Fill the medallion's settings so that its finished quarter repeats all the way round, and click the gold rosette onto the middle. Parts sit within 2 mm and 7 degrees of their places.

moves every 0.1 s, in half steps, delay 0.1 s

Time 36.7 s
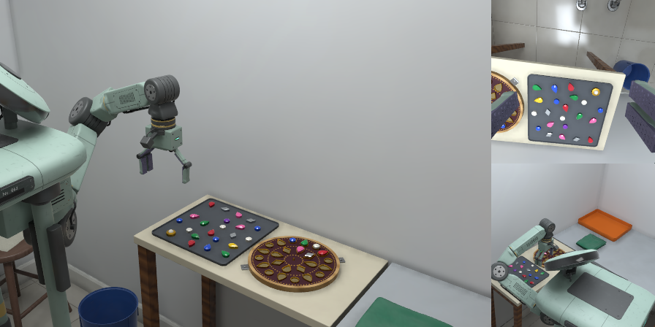C524 R448662586500600500413500549120e385638639

hold
B501497500
B503491500
B505481500
B507473499
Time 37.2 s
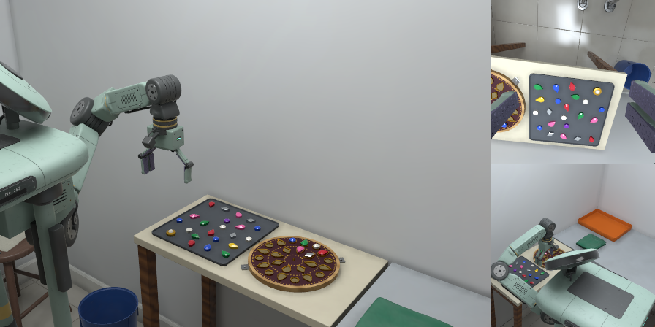C524 R450662586500600500413500549120e387638639

B509466499
B510464499
B510464500
B509467500
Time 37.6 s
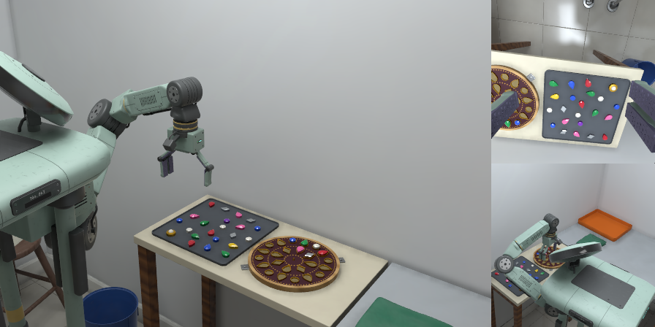C524 R465662582500600500413500549120e400638635

B507473500
B505480500
B503489500
hold
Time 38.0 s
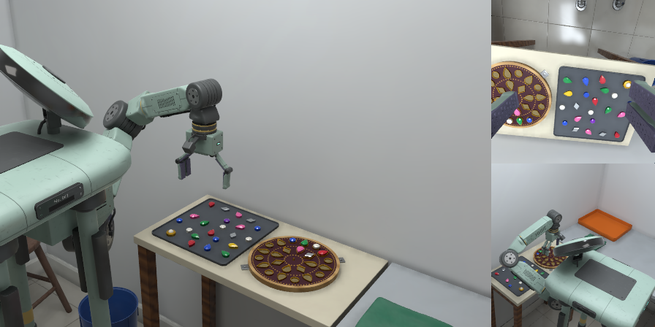C524 R476662579500600500413500549120e412638632

hold
hold
hold
hold
hold
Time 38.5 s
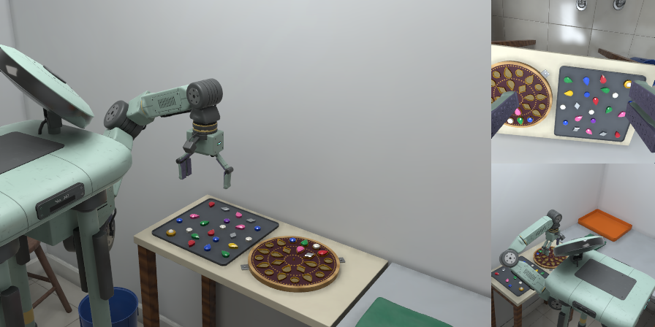C524 R476662579500600500413500549120e413638632

R519512495500502500500
R542524491
R567538487500504500500
R581546483500506500500e576524495
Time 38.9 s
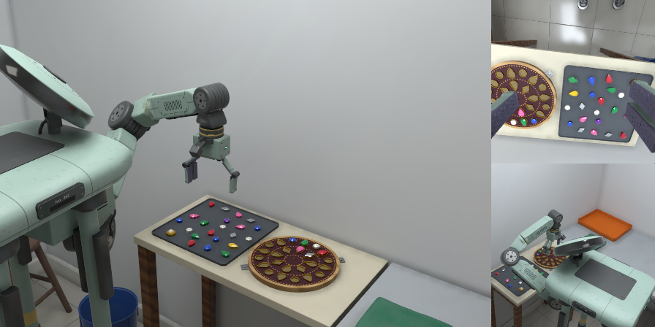C524 R482665578500600500413500550120e416639631

R589552481501508498500e592540496
R589552481501506498500
R586550482499506497500
R589552481499506497500
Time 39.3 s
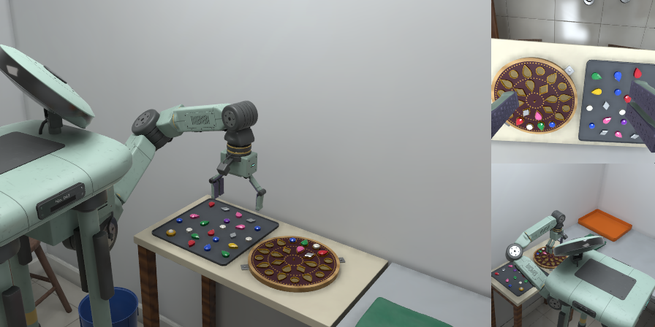C524 R500676574499600500416499554120e433644629

R589552481501506498500
R586550482501506498500
R570540486499506497500
R549528491
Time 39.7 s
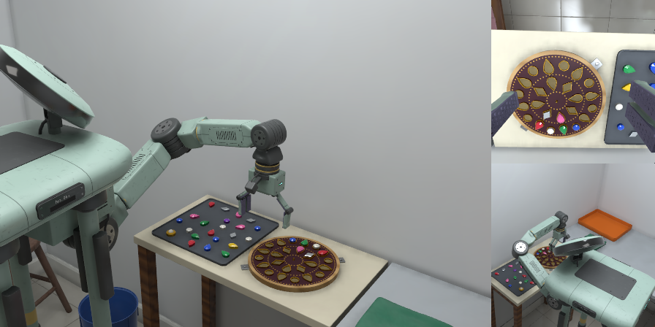C524 R518687570499600500419499558120e448649624

R524512495
R508504498
hold
hold
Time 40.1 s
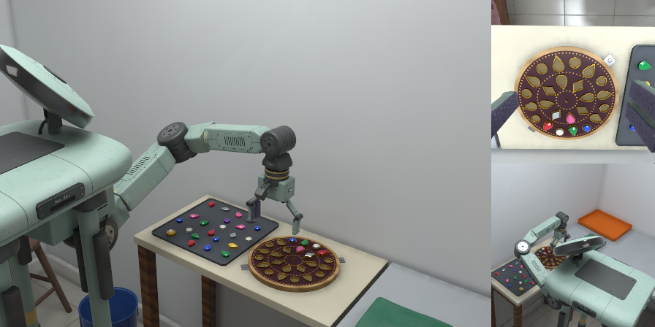C524 R522689569500600500419500559120e453651622

R480498514
R457496531
R431494549
R418492560
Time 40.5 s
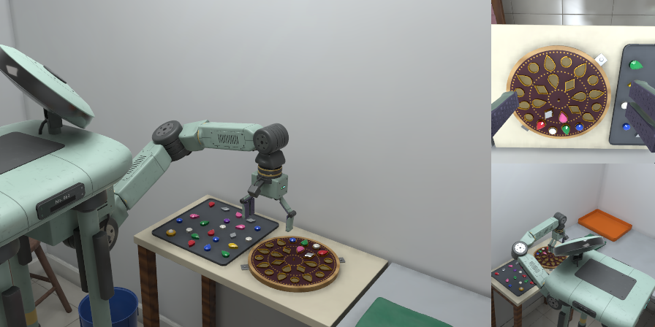C524 R518689572501600500419500559120e448651625

R411492565
R409492568
R411492565
R408492565
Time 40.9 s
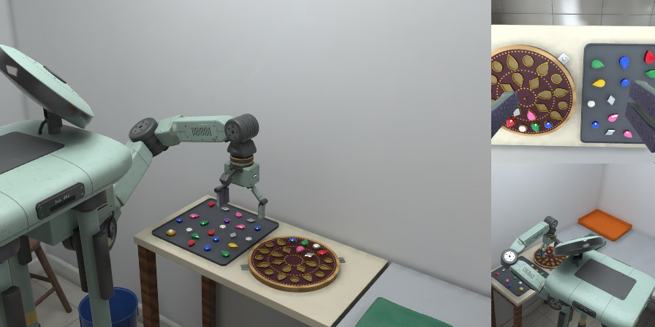C524 R498687587501600500419501559120e430653636

R408492565e398512525
R407492567e383494512
R410492566e382496505
R415490562e389498497
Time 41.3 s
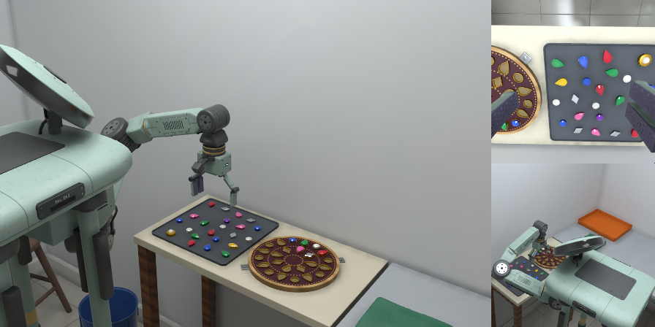C524 R481686599501600500419501559120e406655642

R432494551e409494490
R450496536e433492488
R475498516
R493498505
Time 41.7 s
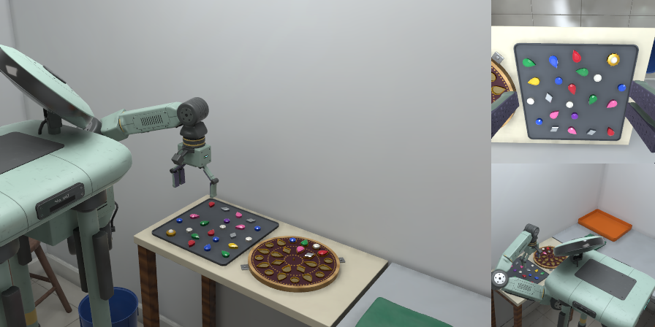C524 R466684610501600500419501559120e387655640

hold
hold
R496522511502496501460
R492544523500490500460
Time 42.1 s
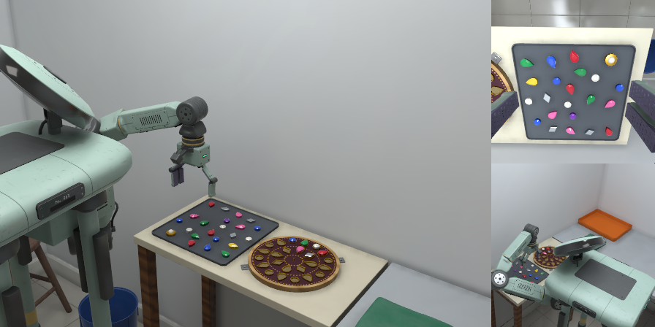C524 R465684611500600500419500559120e386655640

R486568533500484500460e463530504
R483580539500482500460e448512491
R482590545500480500460e444512489
R482586545500480500460
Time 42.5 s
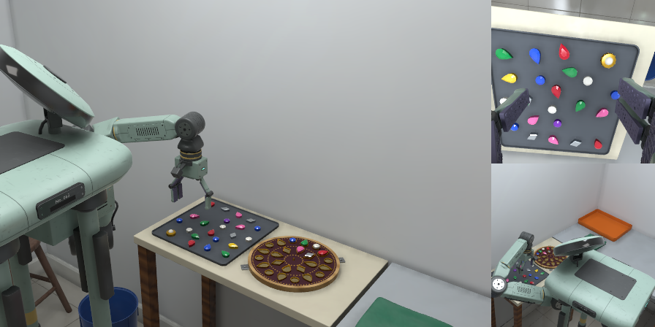C524 R462700618500600500413500549097e378659640

R485576540500482500460
R487564532500484500460
R493548517500490500460
R497536505503498499461
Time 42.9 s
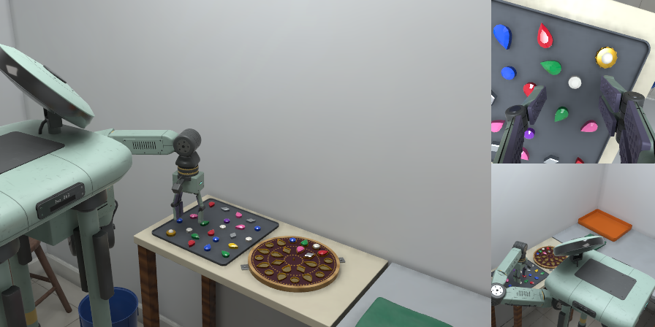C524 R459715626500600499407500537060e371666640

R500520500503500499500
hold
hold
hold
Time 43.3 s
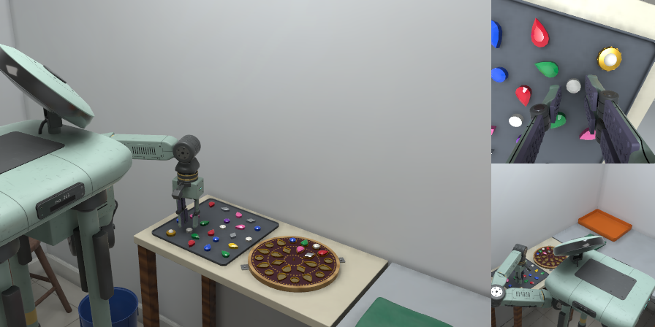C524 R459719626500600500407500537026e370668640

R499514502
R497526501
R498526499
R500518500
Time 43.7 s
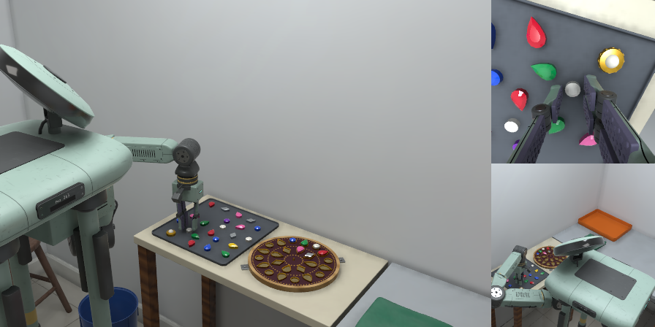C524 R459722626500600500407500537026e370669641

R500510500
hold
hold
R500500500500500500489
hold
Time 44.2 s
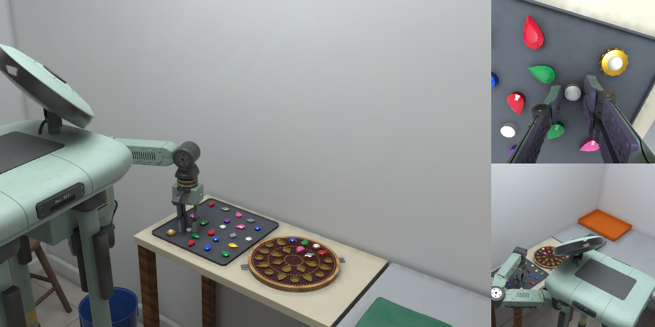C524 R459724626500600500407500537026e370670641

hold
hold
hold
hold
R500496500
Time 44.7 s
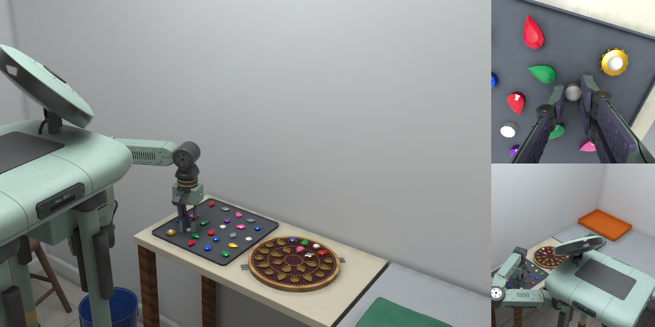C524 R459724626500600500407500537018e370670641

R500480500
R504464497
R522462478500502500500
R544468458500504500500
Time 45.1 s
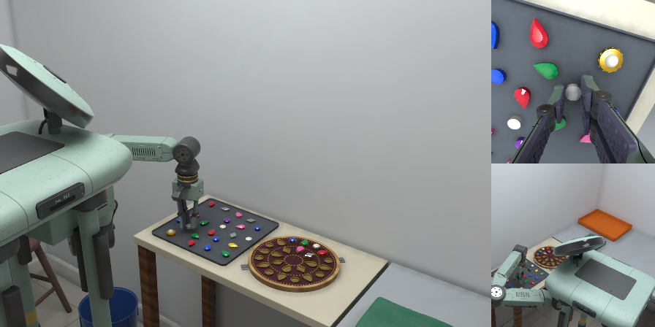C524 R459719625500600500407500537018e370669640

R564478440500504500500
R574482429500504500500
R579488425500506500500
R579490425498506499500
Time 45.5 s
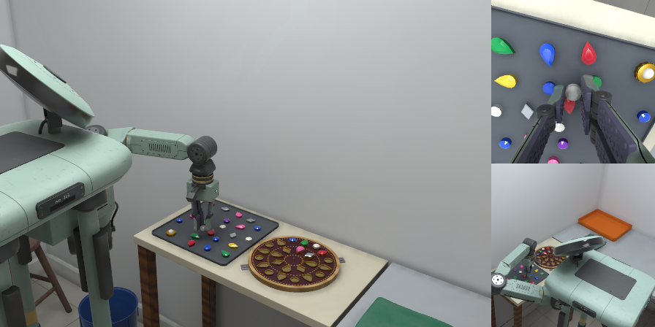C524 R471715614500600501408500540018e386662643

R580492423498506499500
R582494424
R582496424499504497500e612496485
R579496425499506497500e613514483
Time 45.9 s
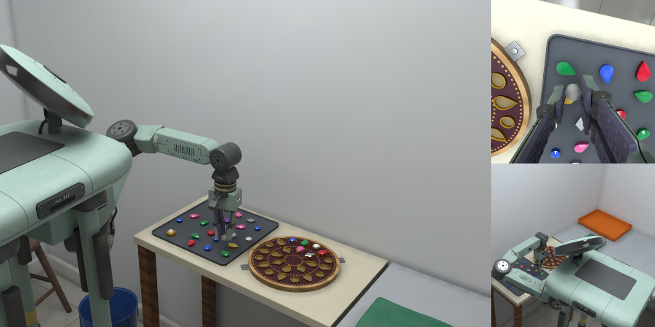C524 R488713598499600500410499543018e410657642

R579498425498506499500e610512475
R578500427500504500500e603498464
R577502424501504498500
R575506428499506497500
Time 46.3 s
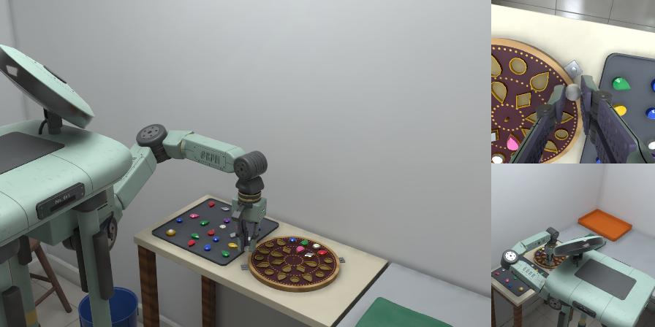C524 R505712582499600500411499547018e434658636

R568512437
R553518452499504497500
R528522475
R509520492
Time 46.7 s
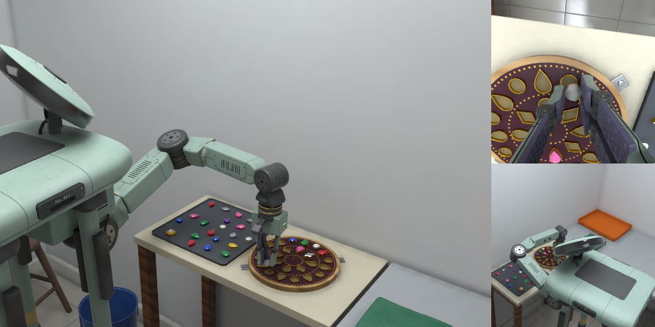C524 R520715568500600500413500550018e451659627

R499514502500500500500
R499504502
hold
hold
R500510500
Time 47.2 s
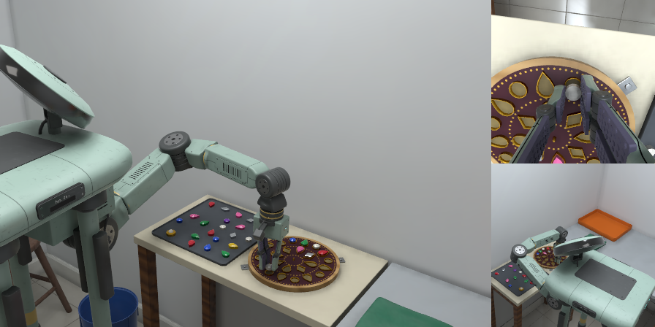C524 R520718568500600500413500550018e452660627

R500518500
R500520500
R500514500
R500508500
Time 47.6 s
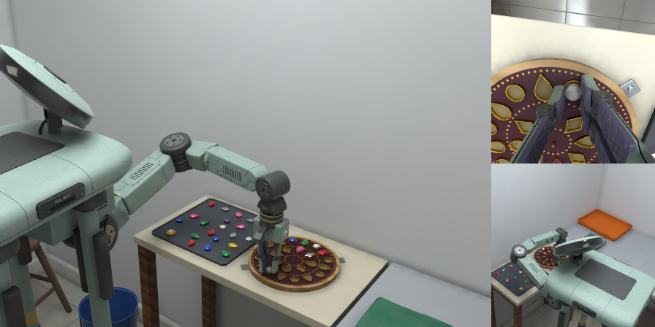C524 R520720568500600500413500550018e452661627

hold
hold
R500502500500500500510
R500502500500500500509
